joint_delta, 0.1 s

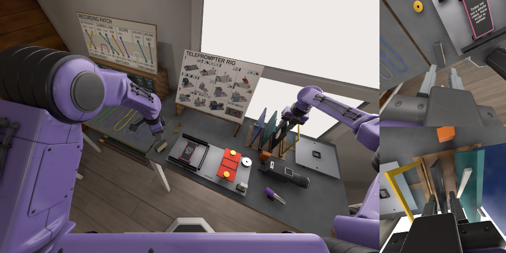R joints 101 56 56 61 -47 -86 -129, 575 -494 951, 0 0 -100, 43 90 0, 29. L joints 134 -12 5 96 19 -45 -47, 519 158 957, -1 1 -100, -91 -43 0, 29. Torso joints 820. Base. Head 0 52. Camera 126 0 1529, 62 0 -78, 0 -100 0

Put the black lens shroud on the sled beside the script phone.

R501502499503499501501471 B500500500
